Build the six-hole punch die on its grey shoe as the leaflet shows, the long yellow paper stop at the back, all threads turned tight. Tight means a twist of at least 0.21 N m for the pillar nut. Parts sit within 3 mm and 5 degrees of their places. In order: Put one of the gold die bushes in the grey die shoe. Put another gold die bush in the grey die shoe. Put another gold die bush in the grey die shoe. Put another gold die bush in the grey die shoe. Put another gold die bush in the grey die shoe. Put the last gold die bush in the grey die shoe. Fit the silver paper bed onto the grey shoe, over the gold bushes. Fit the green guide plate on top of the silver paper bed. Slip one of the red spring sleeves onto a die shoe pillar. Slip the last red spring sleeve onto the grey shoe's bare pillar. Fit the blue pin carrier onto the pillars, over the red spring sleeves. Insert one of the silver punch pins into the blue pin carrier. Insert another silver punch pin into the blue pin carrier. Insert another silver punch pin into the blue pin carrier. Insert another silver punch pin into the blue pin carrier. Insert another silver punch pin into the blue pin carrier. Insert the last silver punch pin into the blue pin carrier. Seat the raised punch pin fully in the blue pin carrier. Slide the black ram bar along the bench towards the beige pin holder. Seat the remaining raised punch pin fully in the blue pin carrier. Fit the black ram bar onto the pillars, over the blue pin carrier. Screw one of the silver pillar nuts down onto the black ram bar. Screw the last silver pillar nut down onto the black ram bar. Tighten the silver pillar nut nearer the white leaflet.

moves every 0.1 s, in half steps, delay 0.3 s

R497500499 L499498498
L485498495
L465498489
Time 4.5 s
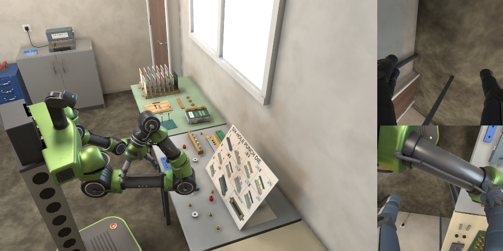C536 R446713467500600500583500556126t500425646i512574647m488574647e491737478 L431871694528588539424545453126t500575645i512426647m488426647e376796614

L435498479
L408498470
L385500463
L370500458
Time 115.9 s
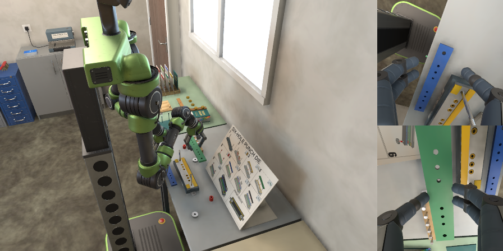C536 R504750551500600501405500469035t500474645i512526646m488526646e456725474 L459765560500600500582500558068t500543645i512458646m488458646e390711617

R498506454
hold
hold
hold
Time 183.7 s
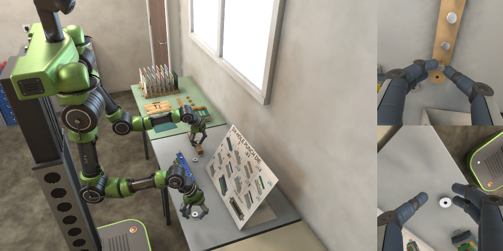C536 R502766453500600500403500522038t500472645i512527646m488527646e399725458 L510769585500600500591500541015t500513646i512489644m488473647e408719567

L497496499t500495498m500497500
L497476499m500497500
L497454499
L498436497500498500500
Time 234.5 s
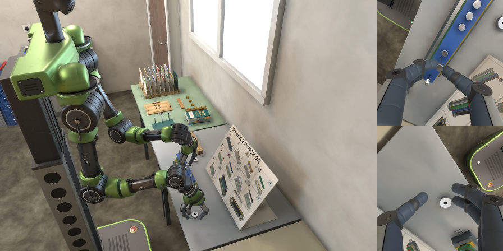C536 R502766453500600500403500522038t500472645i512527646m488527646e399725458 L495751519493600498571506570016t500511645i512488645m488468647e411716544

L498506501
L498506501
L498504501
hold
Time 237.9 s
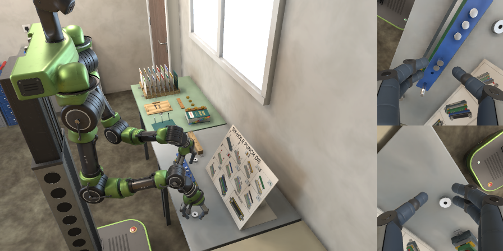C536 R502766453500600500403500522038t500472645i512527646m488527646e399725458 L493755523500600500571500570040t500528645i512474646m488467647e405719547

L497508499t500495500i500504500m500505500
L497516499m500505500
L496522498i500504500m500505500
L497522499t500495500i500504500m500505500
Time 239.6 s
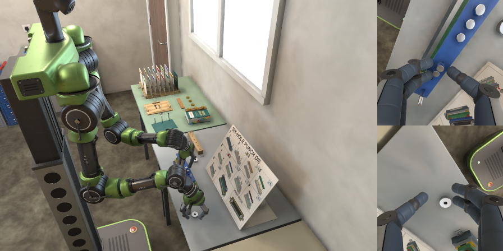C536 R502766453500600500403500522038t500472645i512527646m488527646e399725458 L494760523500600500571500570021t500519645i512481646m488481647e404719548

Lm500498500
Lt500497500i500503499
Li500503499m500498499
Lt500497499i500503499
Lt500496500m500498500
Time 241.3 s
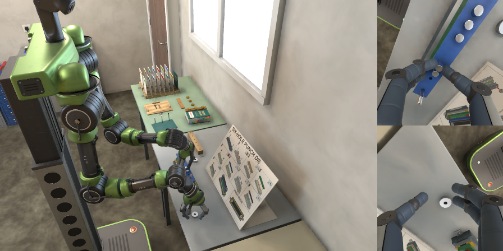C536 R502766453500600500403500522038t500472645i512527646m488527646e399725458 L494759523500600500571500570014t500511646i512487645m488471647e404719548

L497504502
L497504502
hold
hold
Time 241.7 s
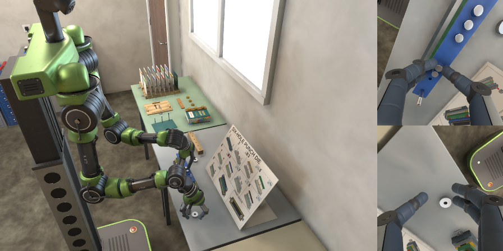C536 R502766453500600500403500522038t500472645i512527646m488527646e399725458 L494760523500600500571500570014t500510646i512487645m488471647e404719548

hold
L498498501
L497494499
L497494499501500497500
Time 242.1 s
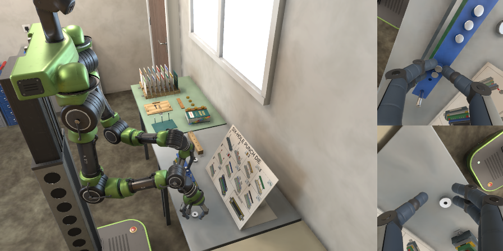C536 R502766453500600500403500522038t500472645i512527646m488527646e399725458 L494760523500600500571500570014t500510646i512487645m488471647e404719548

L496498498502500496500
L497500499503500498500
L499500498504500502500
L500500500501500506500
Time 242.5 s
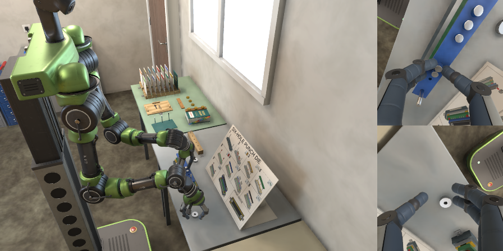C536 R502766453500600500403500522038t500472645i512527646m488527646e399725458 L494760523501600501571499570014t500510646i512487645m488471647e404719548

L501500502497500507500
L500498504493500504500
L499498506491500501500
L496498505492500495500
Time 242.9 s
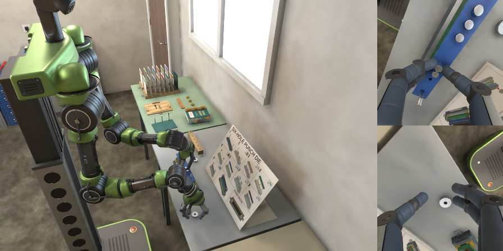C536 R502766453500600500403500522038t500472645i512527646m488527646e399725458 L494760523499600502572499570014t500510646i512487645m488471647e405719547

L493498504495500492500
L491498501501500490500
L493498500506500491500
L495498496510500496500
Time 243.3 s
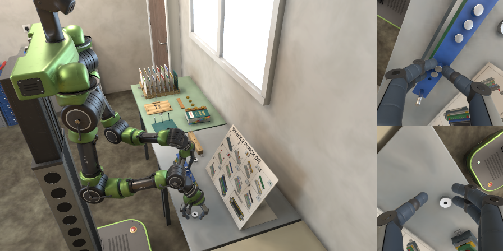C536 R502766453500600500403500522038t500472645i512527646m488527646e399725458 L494760523499600498571502570014t500510646i512487645m488471647e405719548

L500500496511500503500
L502500496508500509500
L503500498503500512500
L502498503496500512500
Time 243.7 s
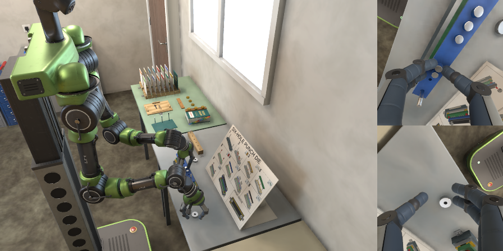C536 R502766453500600500403500522038t500472645i512527646m488527646e399725458 L493760523503600501571497570014t500510646i512487645m488471647e402720548

L501498506488500507500
L498498508487500501500
L495500508487500494500
L492498505493498485500
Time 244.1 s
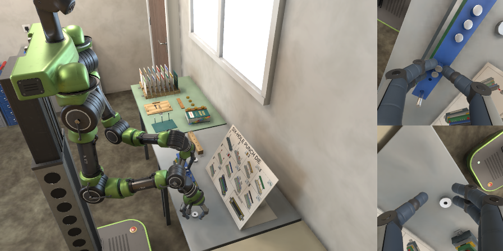C536 R502766453500600500403500522038t500472645i512527646m488527646e399725458 L494760523497600502572501570014t500510646i512488645m488471647e406718547

L491498501501498483500
L491500496510500486500
L494500494515500493500
L500502496508500502500
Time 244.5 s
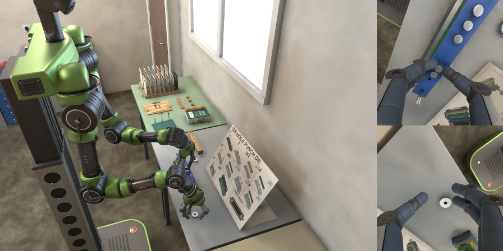C536 R502766453500600500403500522038t500472645i512527646m488527646e399725458 L494760524500600496571503570014t500510646i512488645m488471647e404719549

L502502499501500509500
L501502502496500509500
hold
hold
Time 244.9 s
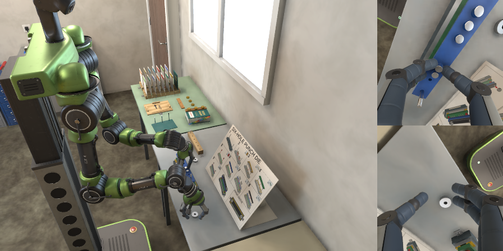C536 R502766453500600500403500522038t500472645i512527646m488527646e399725458 L493760523504600502571496570014t500510646i512488645m488471647e402720548

hold
hold
L498502501t500501500i500502500m500499500
Lt500499500i500501500m500499500
Lt500501500i500498500m500498500
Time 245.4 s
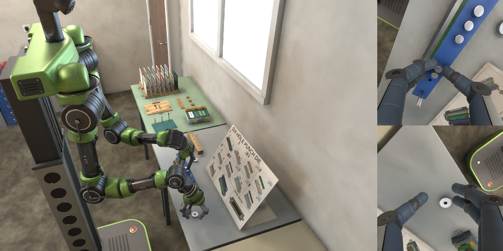C536 R502766453500600500403500522038t500472645i512527646m488527646e399725458 L494760523500600500571500570014t500510646i512487645m488471647e404719548

L498498501t500503500i500497500m500497500
L498482501t500504500i500496500m500496500
L498464504t500512500i500491500m500492500
L498454520t500516500i500489501
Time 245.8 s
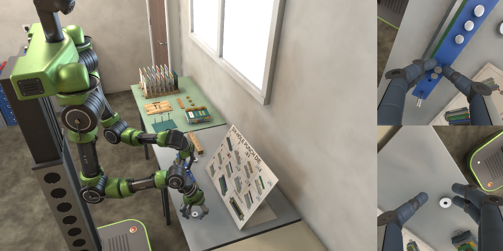C536 R502766453500600500403500522038t500472645i512527646m488527646e399725458 L494761523500600500571500570016t500511646i512486646m488470647e404719548

L499456540t500513500m500497500
L500464573m500502500
L502468602i500497500m500505500
L504474624m500506500
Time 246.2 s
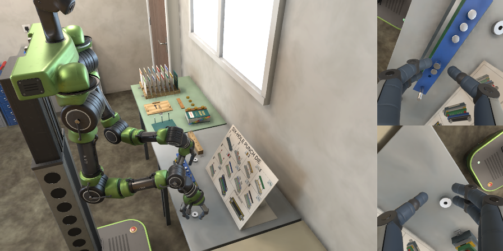C536 R502766453500600500403500522038t500472645i512527646m488527646e399725458 L494756525500600500571500570036t500524646i512477646m488463647e405719548

L506478638m500507500
L504484643m500506500
L504490646m500505500
L504494646
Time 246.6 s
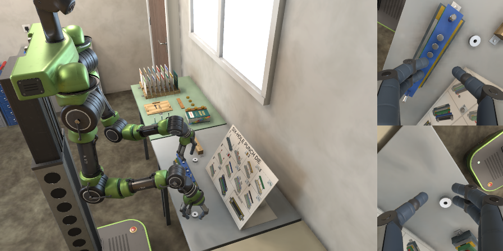C536 R502766453500600500403500522038t500472645i512527646m488527646e399725458 L495751540500600500571500570041t500528646i512473647m488467647e403720552

L504496646
L504502646
L504506646
L505510645
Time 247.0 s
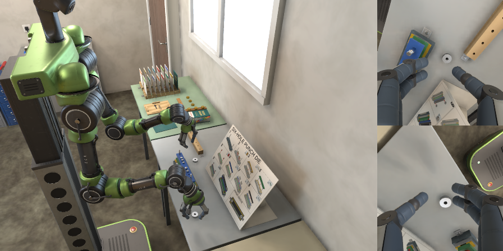C536 R502766453500600500403500522038t500472645i512527646m488527646e399725458 L496749567500600500571500570038t500528646i512473646m488473647e402721560

L505514645
L505522645
L505530641
L504542627500502500500
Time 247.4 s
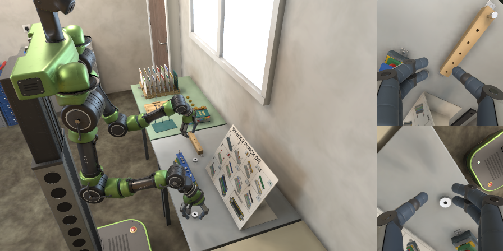C536 R502766453500600500403500522038t500472645i512527646m488527646e399725458 L497751587500600500571500570038t500528646i512473646m488473647e403721565

L502552609
L499554578
L499552548502500499500
L500534523
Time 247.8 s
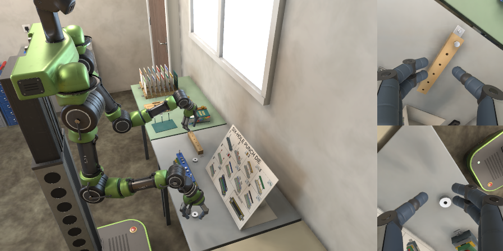C536 R502766453500600500403500522038t500472645i512527646m488527646e399725458 L499756609499600499572501570038t500528646i512473646m488473647e406719571

L499518510
hold
hold
hold
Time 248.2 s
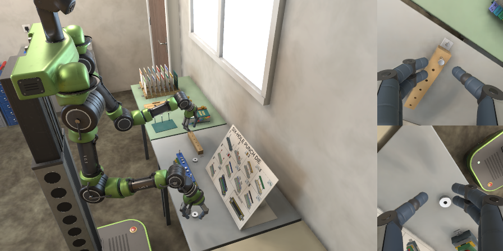C536 R502766453500600500403500522038t500472645i512527646m488527646e399725458 L499764617500600500572501569038t500528646i512473646m488473647e406719575

hold
hold
hold
L498498497
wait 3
L499508498t500494500i500504500m500505500
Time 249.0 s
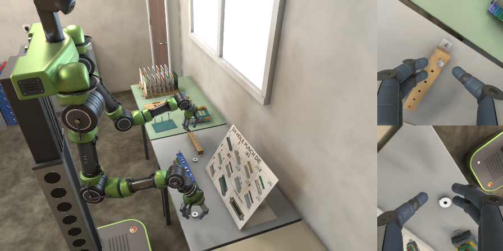C536 R502766453500600500403500522038t500472645i512527646m488527646e399725458 L499764618500600500572500569038t500528646i512473646m488473647e406719575

L499516498i500505500
L498522497t500494500m500506500
L498522497t500496499i500505500m500505499
L499518498t500497499i500501500m500502499
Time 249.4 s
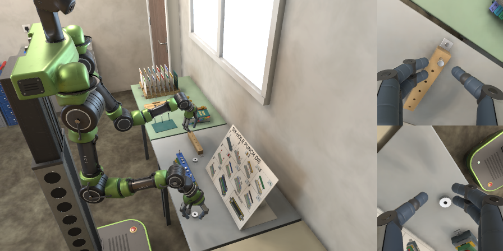C536 R502766453500600500403500522038t500472645i512527646m488527646e399725458 L499765617500600500572500569031t500524646i512476646m488476647e406719574

L499512498t500494498i500503499m500504499
Lt500499500i500501500m500501500
L497502499t500497499i500503499m500503499
Lt500498500m500502500
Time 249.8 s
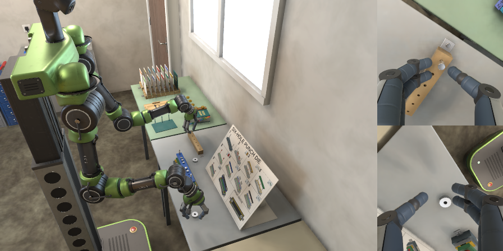C536 R502766453500600500403500522038t500472645i512527646m488527646e399725458 L499769617500600500572500569023t500520645i512479646m488480646e406719574

Lt500502501i500501501m500500501
Li500500501
hold
Lt500498501i500504499m500498500
Lt500498501
Li500504499
